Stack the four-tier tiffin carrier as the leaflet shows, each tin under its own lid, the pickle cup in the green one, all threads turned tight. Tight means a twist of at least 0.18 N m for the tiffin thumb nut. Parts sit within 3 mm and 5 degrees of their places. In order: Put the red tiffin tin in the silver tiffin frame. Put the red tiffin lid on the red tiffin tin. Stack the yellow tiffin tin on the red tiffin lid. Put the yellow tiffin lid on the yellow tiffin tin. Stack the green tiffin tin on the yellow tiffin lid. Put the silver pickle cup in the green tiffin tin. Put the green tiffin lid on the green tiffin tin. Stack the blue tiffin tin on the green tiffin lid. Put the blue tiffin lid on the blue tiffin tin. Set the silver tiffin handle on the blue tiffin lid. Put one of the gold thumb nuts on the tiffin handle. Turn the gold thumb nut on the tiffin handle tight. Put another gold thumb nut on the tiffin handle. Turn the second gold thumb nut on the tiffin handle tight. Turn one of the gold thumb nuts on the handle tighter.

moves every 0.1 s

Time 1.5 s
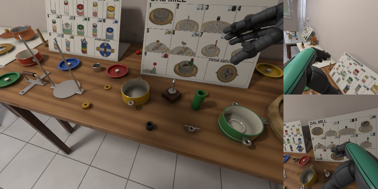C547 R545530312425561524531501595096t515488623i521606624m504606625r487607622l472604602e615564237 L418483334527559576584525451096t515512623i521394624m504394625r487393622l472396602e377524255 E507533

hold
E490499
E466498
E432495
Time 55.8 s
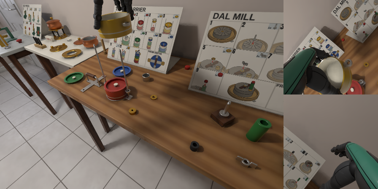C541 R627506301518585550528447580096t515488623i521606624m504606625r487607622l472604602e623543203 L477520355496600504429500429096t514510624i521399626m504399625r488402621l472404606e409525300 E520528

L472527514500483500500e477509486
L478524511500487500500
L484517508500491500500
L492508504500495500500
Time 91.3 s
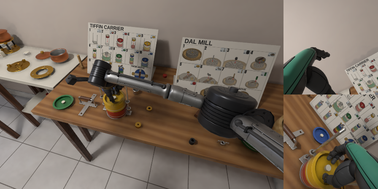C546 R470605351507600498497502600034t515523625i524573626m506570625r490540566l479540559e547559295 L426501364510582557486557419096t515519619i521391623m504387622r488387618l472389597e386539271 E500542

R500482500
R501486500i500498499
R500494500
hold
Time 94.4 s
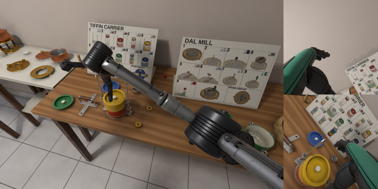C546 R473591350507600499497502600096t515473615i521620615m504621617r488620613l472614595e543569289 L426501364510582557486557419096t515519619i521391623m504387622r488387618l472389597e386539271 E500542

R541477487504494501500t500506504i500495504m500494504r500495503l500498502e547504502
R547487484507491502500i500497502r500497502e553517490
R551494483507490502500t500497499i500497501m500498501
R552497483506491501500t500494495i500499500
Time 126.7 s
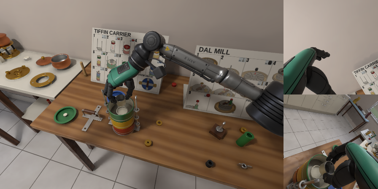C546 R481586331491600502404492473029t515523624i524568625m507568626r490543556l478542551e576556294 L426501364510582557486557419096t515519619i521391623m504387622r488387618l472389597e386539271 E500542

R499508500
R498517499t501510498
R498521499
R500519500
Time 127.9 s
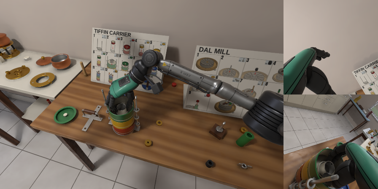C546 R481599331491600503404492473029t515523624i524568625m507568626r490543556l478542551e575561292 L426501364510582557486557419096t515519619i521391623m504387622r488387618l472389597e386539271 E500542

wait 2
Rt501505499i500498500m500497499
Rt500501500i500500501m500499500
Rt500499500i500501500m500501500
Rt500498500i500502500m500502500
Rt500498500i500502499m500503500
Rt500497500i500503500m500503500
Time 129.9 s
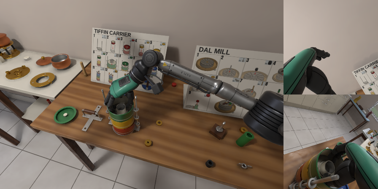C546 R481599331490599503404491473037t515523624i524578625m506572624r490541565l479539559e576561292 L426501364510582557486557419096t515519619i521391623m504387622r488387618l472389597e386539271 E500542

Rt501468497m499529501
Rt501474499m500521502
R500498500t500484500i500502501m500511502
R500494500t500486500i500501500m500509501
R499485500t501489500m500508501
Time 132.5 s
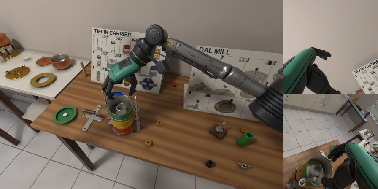C546 R483582331490600503404492473049t515514624i523579625m506579625r490540566l479539559e578553294 L426501364510582557486557419096t516512623i524394624m506394625r490460567l479461560e386539271 E500542

R534464510499508503500
R539463509499508503500
R540465508498507503500
R543470504498508503500
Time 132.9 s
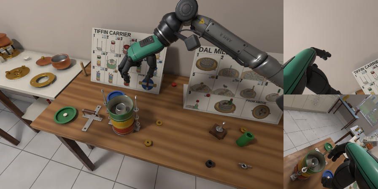C546 R499565335486599503402486485049t515514624i523579625m506579625r490540566l479539559e589548290 L426501364510582557485557419096t516512623i524394624m506394625r490460567l479461560e386539271 E500542

R546475500498508503500
R549479495499508503500
R551483492498508503500
R551485491498508503500
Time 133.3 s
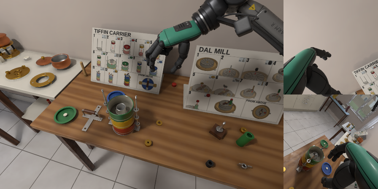C546 R520556334481598503402481498049t515514624i523579625m506579625r490540566l479539559e604546280 L426501364510582557486557419096t516512623i524394624m506394625r490460567l479461560e386539271 E500542

R551485490498507503500
R551485490498507503500
R550485491498508503500
R547486492499507502500
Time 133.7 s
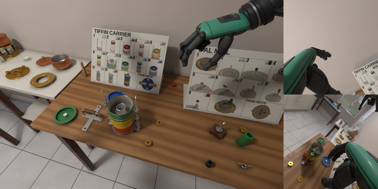C546 R541549329477597504403476509049t515514624i523579625m506579625r490540566l479539559e617543265 L426501364510582557486557419096t516512623i524394624m506394625r490460567l479461560e386539271 E500542

R541488492499506502500
R530491494498504502500
R519494496499503501500
R509498499
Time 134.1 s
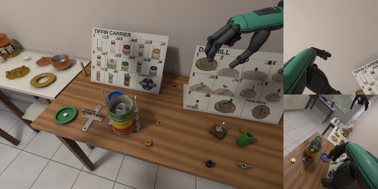C546 R555545327474596505405474516050t515514624i523579625m506579625r490540566l479539559e622540256 L426501364510582557486557419096t516512623i524394624m506394625r490460567l479461560e386539271 E500542

hold
R500500500
hold
hold
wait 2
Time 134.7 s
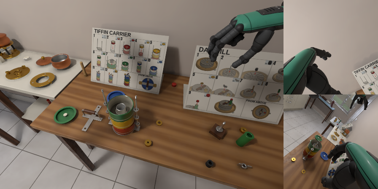C546 R556545327474597504405474517050t515514624i523579625m506579625r490540566l479539559e623540255 L426501364510582557486557419096t516512623i524394624m506394625r490460567l479461560e386539271 E500542

Le502503502
Le509509510
Le515516515
Le519518518
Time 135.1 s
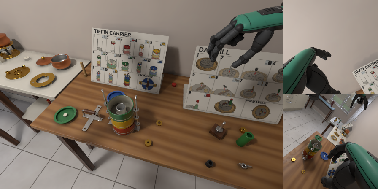C546 R556545327474597504405474517050t515514624i523579625m506579625r490540566l479539559e623540255 L426501364510582557485557419096t516512623i524394624m506394625r490460567l479461560e389543274 E500542

Le521518518
Le523516518
L500500500e516510512
Le507504505
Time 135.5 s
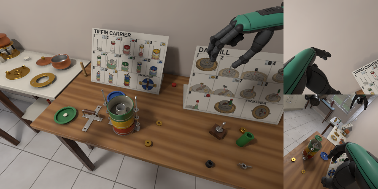C546 R556545327474597504405474517050t515514624i523579625m506579625r490540566l479539559e623540255 L426501364510582557485558420096t516512623i524394624m506394625r490460567l479461560e398549281 E500542

hold
L499499499
hold
hold
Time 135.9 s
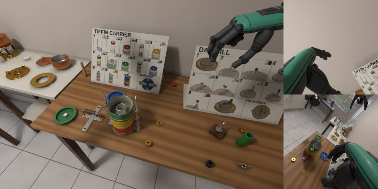C546 R556545327474597504405474517050t515514624i523579625m506579625r490540566l479539559e623540255 L426501364509582557485557419096t516512623i524394624m506394625r490460567l479461560e398549281 E500542

L499507499499500500500t499491502i500503501m500504501
L497516497498500501500t499485501i500508501m500509500
L495530493497501501500t500484501i500513501m500512500
L494542490496502501500t500487500i500512500m500512500
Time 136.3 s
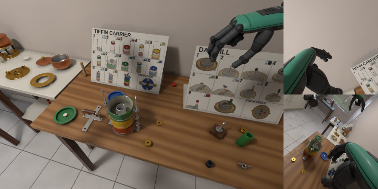C546 R556545327474597504405474517050t515514624i523579625m506579625r490540566l479539559e623540255 L424508363509583555484555418080t515498624i524403626m506403625r490460567l479461560e396554278 E500542

L492549489495502502500t500488500i500511500m500512500
L492551489494502503500t500487500i500511500m500512500
L492553489494502502500t500488500i500511500m500512500
L492553489494502502500t500490500i500511500m500512500
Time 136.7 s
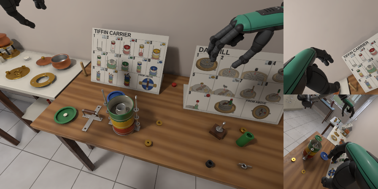C546 R556545327474597504405474517050t515514624i523579625m506579625r490540566l479539559e623540255 L421531358508587548480549415049t515483624i524418626m506418625r490460567l479461560e392566265 E500542

L492553488494502502500t500493500i500512500m500512500
L492553488494502502500t500499500i500505500m501505500
L492553489494502503500t500498500i500506500m501505500e502522472
L492552489494502503500i500502500m500501500r500500499
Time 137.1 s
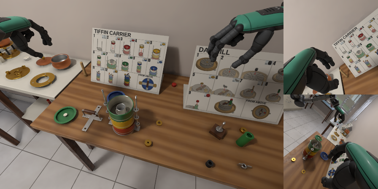C546 R556545327474597504405474517050t515514624i523579625m506579625r490540566l479539559e623540255 L418554353506591541476541412034t515477624i524428626m507429625r490460567l479461560e391576252 E500542

L493553489494502503500t501491498i500505499m500505499r500500498l500500498
L493553489494502502500t500499500i500502500m500501500r500500499l501500500
L492553488494502502500t500495499i500504499m500504499l500500499
L491552488494501503500t500503501i500499500m500499500r500500501l500500501
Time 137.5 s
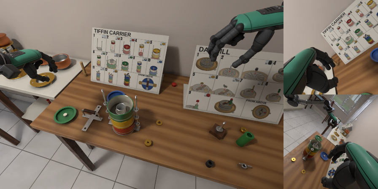C546 R556545327474597504405474517050t515514624i523579625m506579625r490540566l479539559e623540255 L415576347504594533472533410025t515473624i524433625m506432625r490460565l479461559e393583240 E500542

L492553489494501503500
L493553489494502502500m500498501
L493552489494502502500
L493550489495502502500
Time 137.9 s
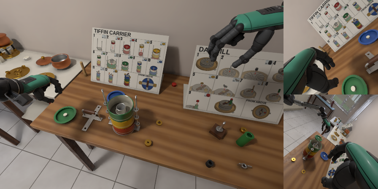C546 R556545327474597504405474517050t515514624i523579625m506579625r490540566l479539559e623540255 L411599343502597524469524408029t515475624i524432625m506431625r490460566l479461560e396586230 E500542

L494542491496502502500
L496532493496501502500
L497521495e505503496
L498513497499500501500e505503497
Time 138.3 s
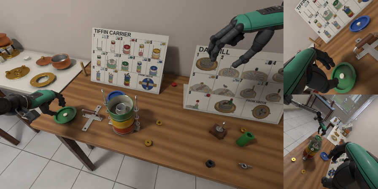C546 R556545327474597504405474517050t515514624i523579625m506579625r490540566l479539559e623540255 L409614339500598519467518407029t515475624i524431625m506431626r490460566l479461560e397588226 E500542

L499506498
L500502499
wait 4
L500499500
hold
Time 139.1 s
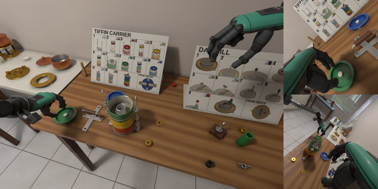C546 R556545327474597504405474517050t515514624i523579625m506579625r490540566l479539559e623540255 L409616339499598519467518407029t515475624i524431625m506431626r490460566l479461560e398588226 E500542

L500499500
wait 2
L501506503495501501500
L502513507491501503500
L503516509490500503500
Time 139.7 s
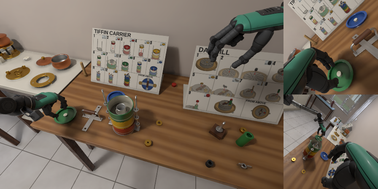C546 R556545327474597505405474517050t515514624i523579625m506579625r490540566l479539559e623540256 L409618340498599514466513407029t515475624i524431625m506431626r490460566l479461560e397587230 E500542

L503516509490500503500
L502516506493500503500
L501515502497500501500
L501512500
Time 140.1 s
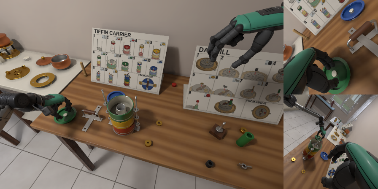C546 R556545327474597504405474517050t515514624i523579625m506579625r490540566l479539559e623540255 L410626342494600502466500406029t515475624i524431625m506431626r490460566l479461560e398587236 E500542

L501508500
hold
L500501500
L500500500
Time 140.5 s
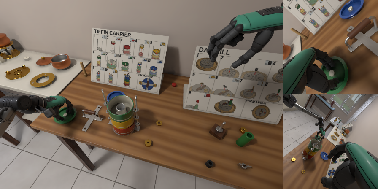C546 R556545327474597504405474517050t515514624i523579625m506579625r490540566l479539559e623540255 L410628342494600502466500406029t515475624i524431625m506431626r490460566l479461560e398588236 E500542

hold
hold
L500500500
L500501500
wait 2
Lt500497500i500502500m500503500
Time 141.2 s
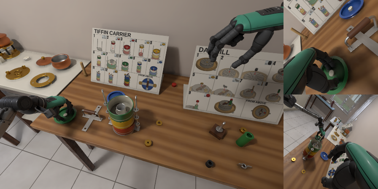C546 R556545327474597504405474517050t515514624i523579625m506579625r490540566l479539559e623540255 L410628342494600502466500406029t515475624i524432625m506431626r490460566l479461560e398588236 E500542

Lt500495500i500504500m500506500
Lt500495500
Lt500496500i500504500m500506500
Lt500496500i500504500m500506500
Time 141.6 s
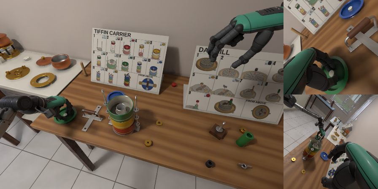C546 R556545327474597504405474517050t515514624i523579625m506579625r490540566l479539559e623540255 L410628342494600502466500406019t516469624i524436625m506437626r490460566l479461560e398588236 E500542

Lt499496500i500504500m500501499
L500501500t499496500i500504500m500499499
Lt500501500i500504500
Li500504500
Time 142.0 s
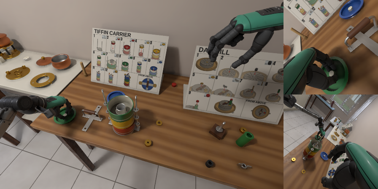C546 R556545327474597505405474517050t515514624i523579625m506579625r490540566l479539559e623540255 L410628342494600502466500406013t515467625i524441625m507437625r490460566l479461560e398588236 E500542

Li500505500
Li500505500
L499502499i500505500
Lt500498500i500503500
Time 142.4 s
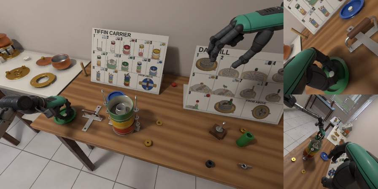C546 R556545327474597504405474517050t515514624i523579625m506579625r490540566l479539559e623540255 L410628343494600502466500406013t515469625i524446626m507437625r490460566l479461560e398588236 E500542

Lt500494499i499502499m500502500r500500499l500500499
Lt500490497i499503498m500504499r500500497l501500497
L500501500
L500501500t501491497i499505498m499504498r500500497l501499497
